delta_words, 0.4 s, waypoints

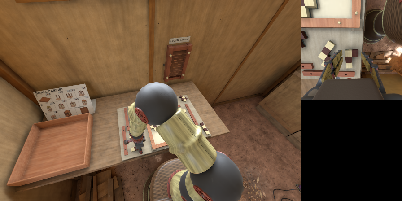R -81 901 275, 0 100 0, 30 0 -95, 67. Base. Camera 969, 0 77 63, 100 0 0

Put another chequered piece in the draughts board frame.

R left 2 down 24 tipaway 0 B500500500
